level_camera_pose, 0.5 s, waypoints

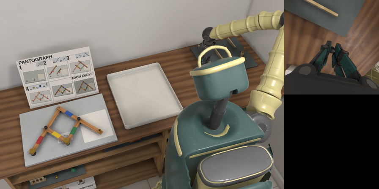R 401 1381 1375, 0 100 0, 44 0 -90, 14. Base. Camera 1497, 1 78 63, 100 -1 0
R600845594500600500544500410014 B500500500

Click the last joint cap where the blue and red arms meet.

R600845594500600500544500410009 B500500647
